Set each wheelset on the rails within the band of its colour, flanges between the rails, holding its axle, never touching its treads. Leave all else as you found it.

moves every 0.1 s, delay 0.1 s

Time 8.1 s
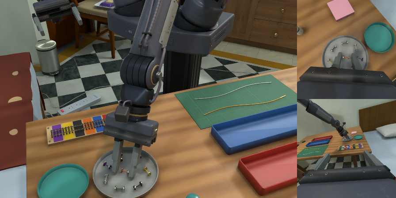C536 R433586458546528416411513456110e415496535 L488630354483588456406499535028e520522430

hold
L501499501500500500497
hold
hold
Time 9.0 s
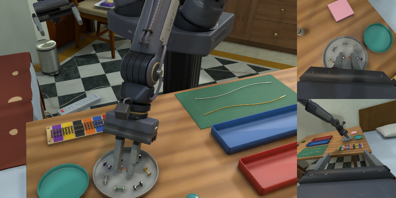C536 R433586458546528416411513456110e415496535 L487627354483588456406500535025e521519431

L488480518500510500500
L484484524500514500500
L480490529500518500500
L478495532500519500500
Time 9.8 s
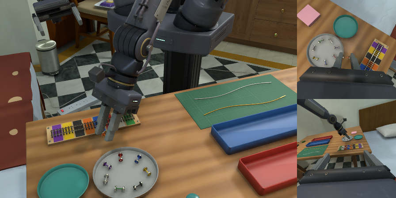C536 R433586458546528416411513456110e415496535 L472619375466588467431501573024e529509433

L477503535501521500500
L478506533501519501500
L482509528500516501500
L485511523500514500500
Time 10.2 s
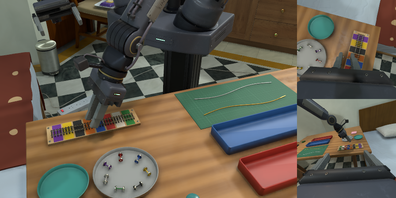C536 R433586458546528416411513456110e415496535 L462621389458588479454500589024e530511431

L491512515500509500500
L495512509500505500500
L499507504
L500502501
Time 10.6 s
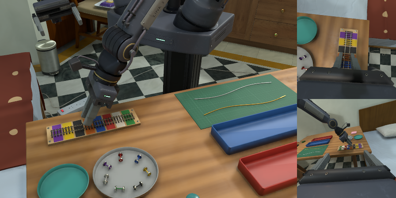C536 R433586458546528416411513456110e415496535 L459626394456588483465500594024e529514429

hold
hold
L501501501500500501496
L502503501500500500508
L502504501
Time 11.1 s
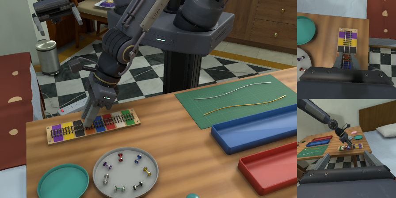C536 R433586458546528416411513456110e415496535 L458627394456588483465500594024e529516429

L501502501
L501501500
L501501500
hold
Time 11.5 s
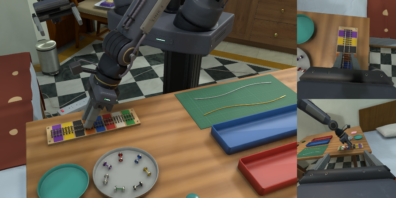C536 R433586458546528416411513456110e415496535 L459628394456588483465500594025e529516429

hold
L501500500
hold
hold
L501500500500500500510
L501500500500500500506
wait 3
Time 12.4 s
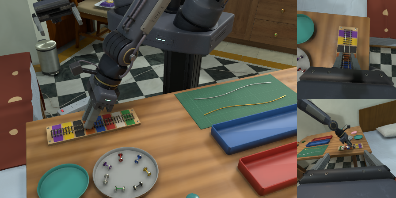C536 R433586458546528416411513456110e415496535 L459628394456588484465500594031e529516429

hold
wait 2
L500493501
L501486500
L505481495500501501500
